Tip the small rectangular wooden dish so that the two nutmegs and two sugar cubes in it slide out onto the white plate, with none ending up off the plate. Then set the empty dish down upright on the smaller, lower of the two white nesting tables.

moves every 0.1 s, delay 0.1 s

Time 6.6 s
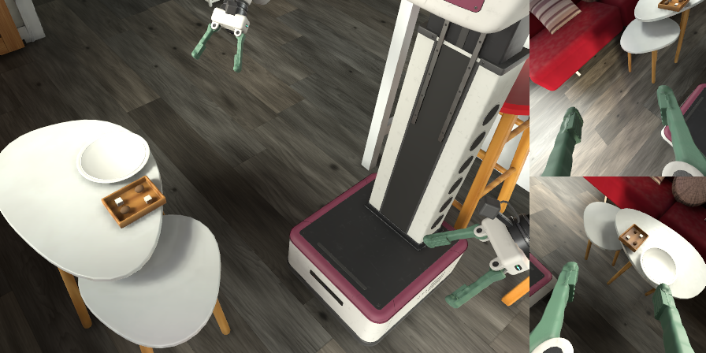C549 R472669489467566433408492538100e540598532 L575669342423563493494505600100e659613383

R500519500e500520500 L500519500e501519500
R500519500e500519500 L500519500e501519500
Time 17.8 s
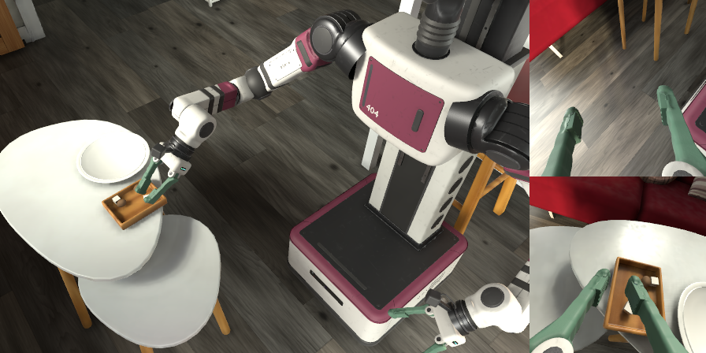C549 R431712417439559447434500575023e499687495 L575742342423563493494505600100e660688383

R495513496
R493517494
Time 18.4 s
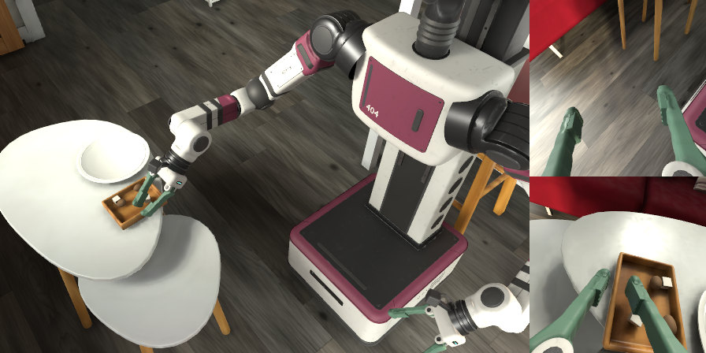C549 R427722415440560447434500575023e500690489 L575742342423563493494505600100e660688383

R498508498
R499504500
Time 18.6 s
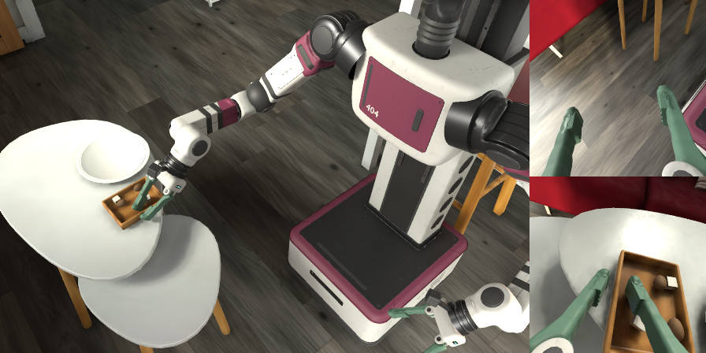C549 R427725414440560447434500575023e501691487 L575742342423563493494505600100e660688383

hold
hold
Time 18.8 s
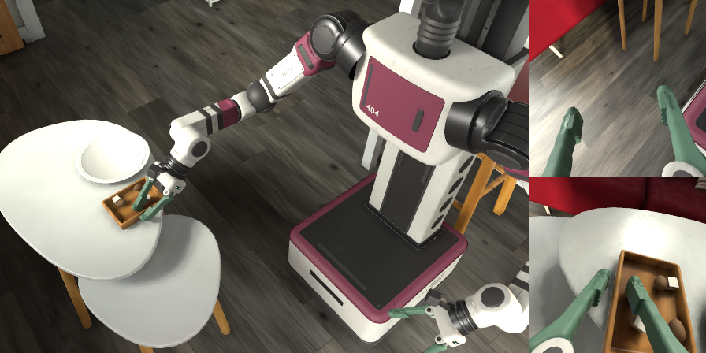C549 R426725414439559447434500575023e501691487 L575742342423563493494505600100e660687383

R500502500500500499477
hold
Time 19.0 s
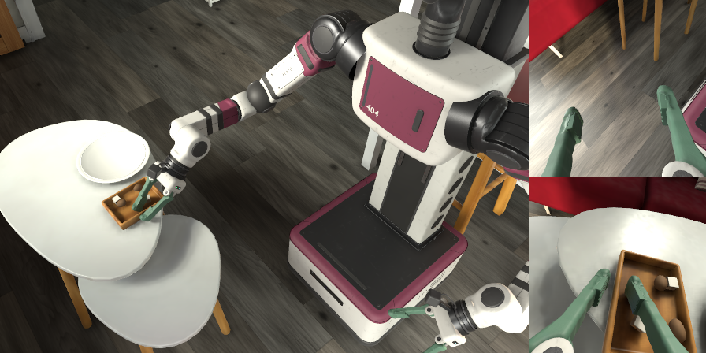C549 R426725414439559447434500575023e501691487 L575742342423563493494505600100e660688383

hold
hold
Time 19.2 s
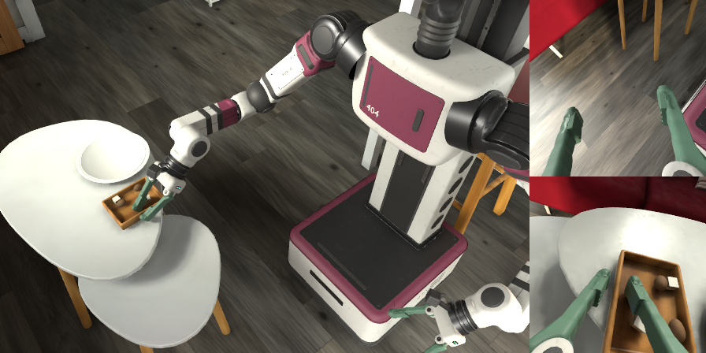C549 R426725414440559447434500575019e501691487 L575742342423563493494505600100e660688383

hold
R500502501500500500500
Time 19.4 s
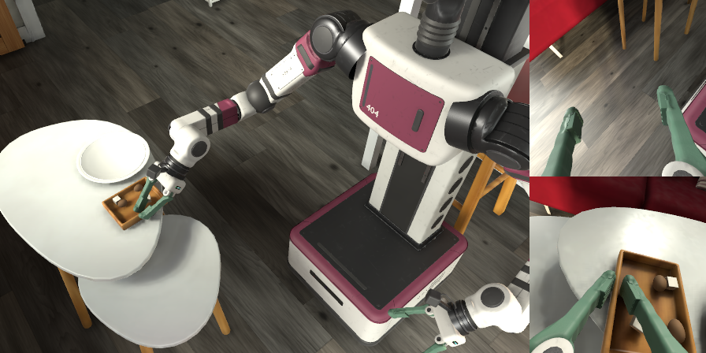C549 R426725414440560447434500575006e501691487 L575742342423563493494505600100e660688383

hold
hold
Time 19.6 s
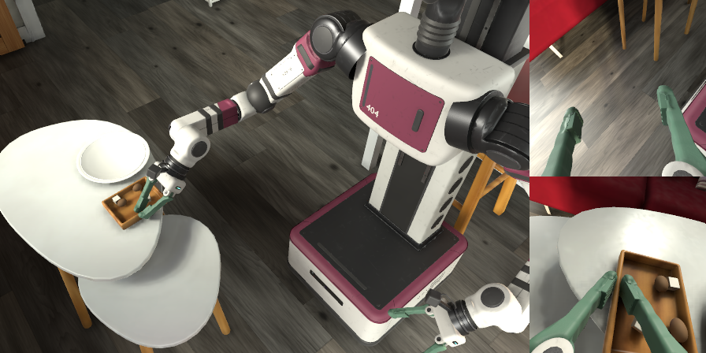C549 R426725414440559447434500575005e501691487 L575742342423563493494505600100e660688383

hold
hold
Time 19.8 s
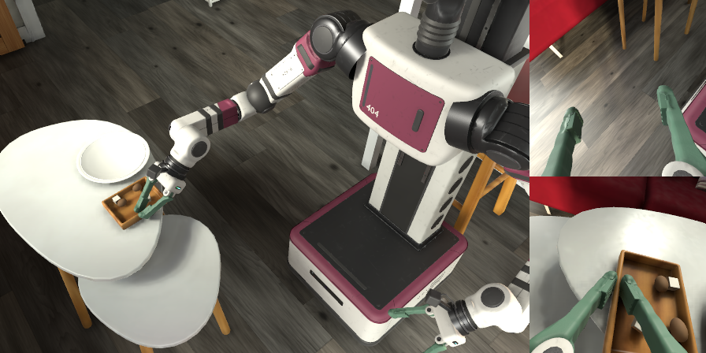C549 R426725414440559447434500575005e501691487 L575742342423563493494505600100e660688383

R500494500
R500485501500501499500
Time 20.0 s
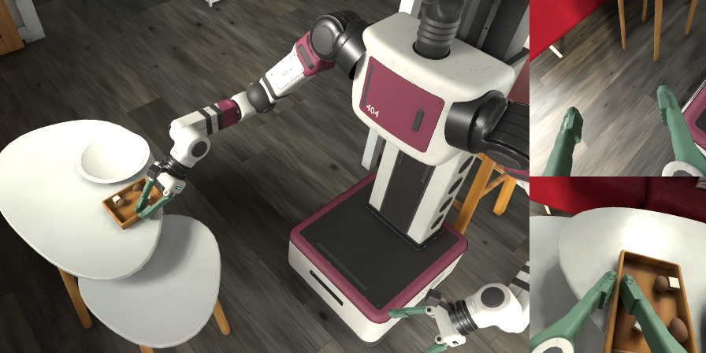C549 R426725414440560447434500575005e501691487 L575742342423563493494505600100e660688383

R497474502498503497500
R494468504496506495500
